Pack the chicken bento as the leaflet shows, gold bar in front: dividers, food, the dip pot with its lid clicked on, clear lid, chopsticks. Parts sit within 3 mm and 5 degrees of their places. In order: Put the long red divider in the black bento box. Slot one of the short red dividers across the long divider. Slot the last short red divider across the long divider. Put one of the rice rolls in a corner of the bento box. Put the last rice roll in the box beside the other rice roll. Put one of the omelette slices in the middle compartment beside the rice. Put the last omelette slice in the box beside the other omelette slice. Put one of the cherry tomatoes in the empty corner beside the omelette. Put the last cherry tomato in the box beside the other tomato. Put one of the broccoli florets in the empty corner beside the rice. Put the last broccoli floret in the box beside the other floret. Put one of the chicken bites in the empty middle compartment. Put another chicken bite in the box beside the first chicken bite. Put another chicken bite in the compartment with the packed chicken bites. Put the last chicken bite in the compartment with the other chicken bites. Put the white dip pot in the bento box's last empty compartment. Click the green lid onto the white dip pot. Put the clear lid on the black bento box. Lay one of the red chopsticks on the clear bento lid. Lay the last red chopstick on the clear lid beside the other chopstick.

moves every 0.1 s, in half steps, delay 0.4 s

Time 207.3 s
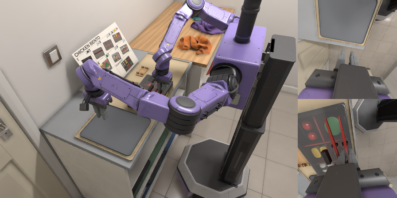C544 R508698467500600500590500456022e551607530 L445664394500600500590500456017e517617351

R498434508
R491406520
R483390535e536450521
R478386548
R477396550
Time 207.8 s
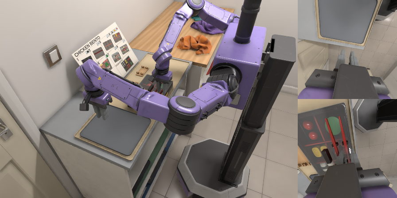C544 R508696467499600500590501456022e551607530 L445664394500600500590500456017e517617351

R481416545500500498500
R486442532
R491468518
R496486507
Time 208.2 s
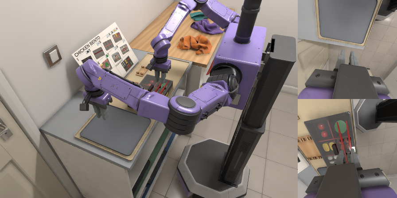C544 R506680471499600500590501456022e557599533 L445664394500600500590500456017e517617351

hold
hold
hold
hold
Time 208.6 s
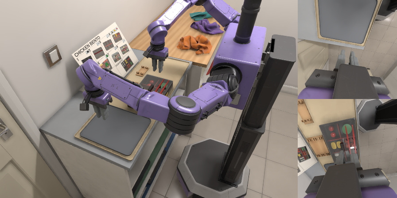C544 R503669477500600500590500456022e560596536 L445664394500600500590500456017e517617351

hold
hold
hold
hold
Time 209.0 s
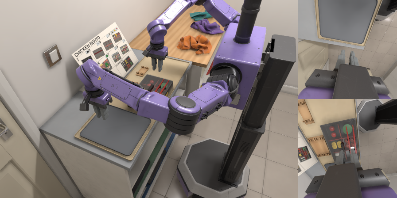C544 R503669477500600500590500456022e560595536 L445664394500600500590500456017e517617351

hold
hold
hold
hold
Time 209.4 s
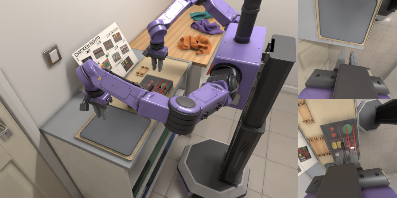C544 R503669477500600500590500456022e560595536 L445664394500600500590500456017e517617351

hold
hold
hold
hold
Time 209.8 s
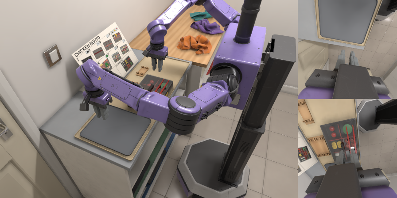C544 R503669477500600500590500456022e560595536 L445664394500600500590500456017e517617351

done
